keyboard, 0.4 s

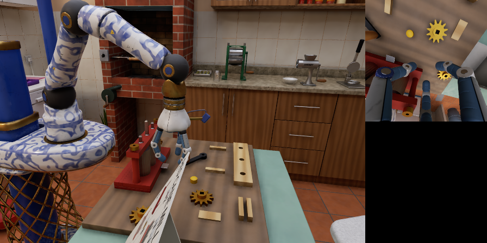R -21 343 629, -1 100 0, -35 0 -94, 46, tips 0 -31 146, 27 15 146, -27 16 147. Base. Camera 496, 0 35 94, 100 -1 0

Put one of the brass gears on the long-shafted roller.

> d42 f27 s11 q33
